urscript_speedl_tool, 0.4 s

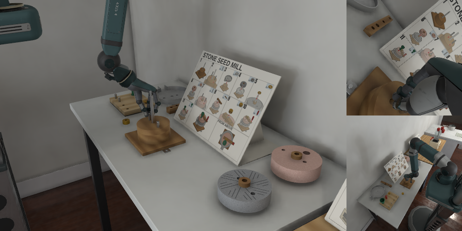R -114 480 1077, 8 98 -15, 90 0 44, 0, tips 15 39 125, 23 49 125, 6 56 126. Base. Camera 579, -2 42 91, 100 5 0

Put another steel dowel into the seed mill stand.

speedl(in_tool([0.001, -0.002, 0.015, 0.00, 0.00, 0.00]), a=5)
rq_move(255)
set_thumb([0.000, 0.000, 0.000])
set_index([0.000, 0.000, 0.000])
set_middle([0.000, 0.000, 0.000])
set_base([0.000, 0.000, 0.000])
